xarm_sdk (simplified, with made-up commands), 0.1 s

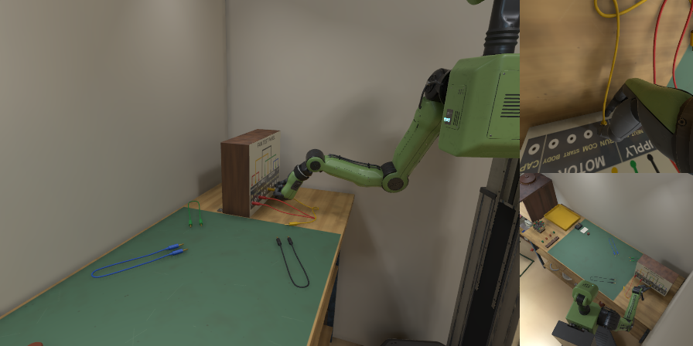R 583 -351 52, 68 -68 -28, 16 50 -85, 10, tips 15 29 124, 15 64 125, 7 44 73, -10 40 65. Base. Camera 565 852 478, 7 -96 -28, -100 -7 1
arm.set_servo_cartesian([582.7, -351.0, 51.9, -108.1, 26.7, -143.4])
arm.set_gripper_position(89)
arm.move_thumb(15.1, 29.2, 124.4)
arm.move_index(15.3, 64.3, 125.1)
arm.move_middle(6.7, 44.1, 73.3)
arm.move_ring(-9.8, 40.1, 65.3)
base.move(0.0, 0.0, 0.0)

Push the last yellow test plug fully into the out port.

arm.set_servo_cartesian([582.8, -352.2, 51.8, -107.9, 26.6, -143.5])
arm.set_gripper_position(88)
arm.move_thumb(14.9, 29.3, 123.9)
arm.move_index(15.0, 65.5, 125.3)
arm.move_middle(5.7, 43.1, 74.3)
arm.move_ring(-9.9, 39.8, 66.5)
base.move(-0.2, 0.0, 0.0)
